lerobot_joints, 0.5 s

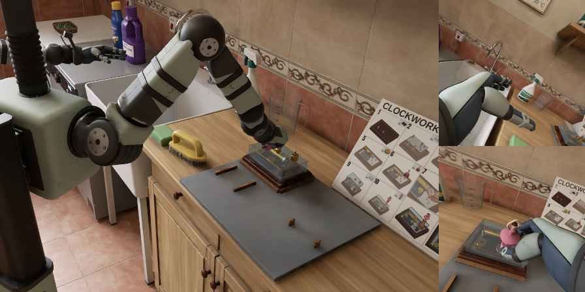R joints 156 27 -32 118 -20 14 9, 500 -405 133, 36 38 -85, 77 -64 4, 15, tips 13 24 105, 20 51 106, 6 52 105, -9 36 47. L joints 142 74 28 116 -9 -7 1, 534 201 271, 19 -97 -15, -98 -19 0, 81, tips 13 10 103, 18 -89 104, 3 -89 105, -11 -90 102. Torso joints 737. Base. Camera -514 -808 761, 75 42 -51, 50 -86 3
{"right_j1.pos": 155.7, "right_j2.pos": 26.7, "right_j3.pos": -32.3, "right_j4.pos": 118.4, "right_j5.pos": -20.4, "right_j6.pos": 14.1, "right_j7.pos": 9.2, "right_grip.pos": 18, "right_thumb_x.pos": 12.8, "right_thumb_y.pos": 24.2, "right_thumb_z.pos": 104.8, "right_index_x.pos": 20.3, "right_index_y.pos": 51.1, "right_index_z.pos": 106.0, "right_middle_x.pos": 5.5, "right_middle_y.pos": 52.0, "right_middle_z.pos": 105.5, "right_ring_x.pos": -8.7, "right_ring_y.pos": 36.2, "right_ring_z.pos": 47.3, "left_j1.pos": 141.8, "left_j2.pos": 73.6, "left_j3.pos": 28.2, "left_j4.pos": 115.8, "left_j5.pos": -9.4, "left_j6.pos": -6.7, "left_j7.pos": 1.0, "left_grip.pos": 100, "left_thumb_x.pos": 12.6, "left_thumb_y.pos": 10.3, "left_thumb_z.pos": 103.3, "left_index_x.pos": 17.8, "left_index_y.pos": -89.0, "left_index_z.pos": 104.3, "left_middle_x.pos": 3.3, "left_middle_y.pos": -89.5, "left_middle_z.pos": 105.3, "left_ring_x.pos": -10.6, "left_ring_y.pos": -90.1, "left_ring_z.pos": 102.1, "t1.pos": 737.2, "forward.pos": 0.0, "left.pos": 0.0, "turn_left.pos": 0.0}

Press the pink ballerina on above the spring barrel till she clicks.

{"right_j1.pos": 149.0, "right_j2.pos": 24.0, "right_j3.pos": -27.9, "right_j4.pos": 106.3, "right_j5.pos": -7.0, "right_j6.pos": 12.5, "right_j7.pos": 30.6, "right_grip.pos": 0, "right_thumb_x.pos": 13.8, "right_thumb_y.pos": 35.2, "right_thumb_z.pos": 101.8, "right_index_x.pos": 19.3, "right_index_y.pos": 45.2, "right_index_z.pos": 104.0, "right_middle_x.pos": 5.1, "right_middle_y.pos": 48.8, "right_middle_z.pos": 103.9, "right_ring_x.pos": -8.7, "right_ring_y.pos": 36.3, "right_ring_z.pos": 47.3, "left_j1.pos": 142.0, "left_j2.pos": 73.7, "left_j3.pos": 28.2, "left_j4.pos": 115.9, "left_j5.pos": -9.3, "left_j6.pos": -6.6, "left_j7.pos": 1.0, "left_grip.pos": 100, "left_thumb_x.pos": 12.6, "left_thumb_y.pos": 10.3, "left_thumb_z.pos": 103.3, "left_index_x.pos": 17.8, "left_index_y.pos": -89.0, "left_index_z.pos": 104.3, "left_middle_x.pos": 3.3, "left_middle_y.pos": -89.5, "left_middle_z.pos": 105.3, "left_ring_x.pos": -10.6, "left_ring_y.pos": -90.1, "left_ring_z.pos": 102.1, "t1.pos": 737.2, "forward.pos": -0.1, "left.pos": 0.0, "turn_left.pos": 0.0}
